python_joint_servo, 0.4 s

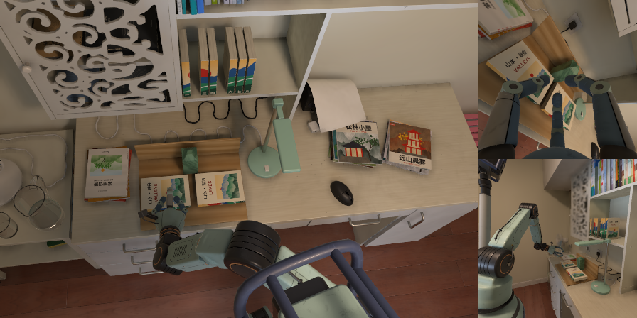R joints -48 41 105 78 -60 31, 517 308 176, 86 -25 -45, -6 -92 39, 29, tips 0 -23 147, 19 11 147, -19 11 146. Torso joints 254. Base. Camera 33 375 1457, 38 -23 -90, -37 -92 8
arm.servo_j([-0.831, 0.718, 1.825, 1.355, -1.044, 0.544])
arm.gripper.move(0.029)
arm.move_thumb(0.000, -0.023, 0.147)
arm.move_index(0.019, 0.011, 0.147)
arm.move_middle(-0.019, 0.011, 0.146)
torso.move(0.254)
base.move(0.000, 0.000, 0.000)

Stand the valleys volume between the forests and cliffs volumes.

arm.servo_j([-0.845, 0.855, 1.736, 1.365, -1.003, 0.507])
arm.gripper.move(0.030)
arm.move_index(0.020, 0.012, 0.147)
arm.move_middle(-0.020, 0.011, 0.147)
